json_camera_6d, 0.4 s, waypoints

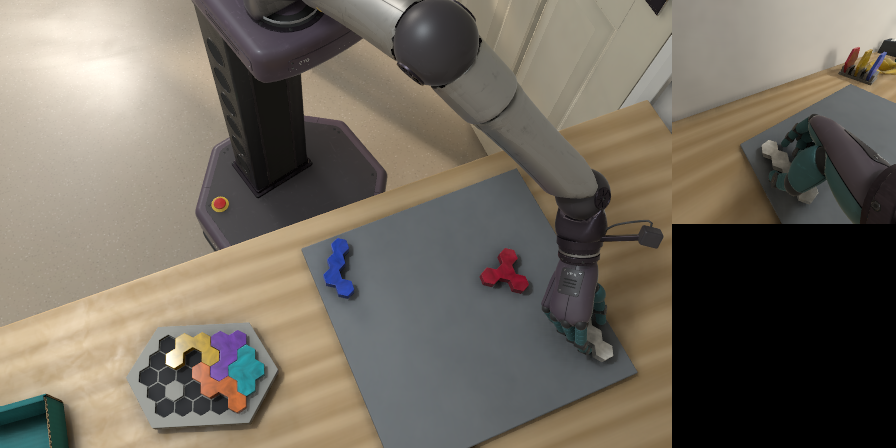R 408 173 1037, 47 62 63, -54 77 -35, 26, tips 15 18 125, 15 75 126, 6 43 74, -10 40 66, -21 39 60. Base. Camera 1049, 0 -41 -91
{"arm": {"position": [0.408, 0.173, 1.037], "rotation": [0.701, 0.171, -0.692, -0.536, 0.767, -0.354], "gripper": 0.026, "thumb": [0.015, 0.018, 0.125], "index": [0.015, 0.075, 0.126], "middle": [0.006, 0.043, 0.074], "ring": [-0.010, 0.040, 0.066], "little": [-0.021, 0.039, 0.060]}, "base": [0.000, 0.000, 0.000]}

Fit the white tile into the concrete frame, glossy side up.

{"arm": {"position": [0.409, 0.174, 1.042], "rotation": [0.701, 0.170, -0.693, -0.535, 0.767, -0.354], "gripper": 0.024, "thumb": [0.015, 0.021, 0.125], "index": [0.015, 0.072, 0.126], "middle": [0.006, 0.043, 0.074], "ring": [-0.010, 0.040, 0.066], "little": [-0.021, 0.039, 0.059]}, "base": [0.000, 0.000, 0.000]}
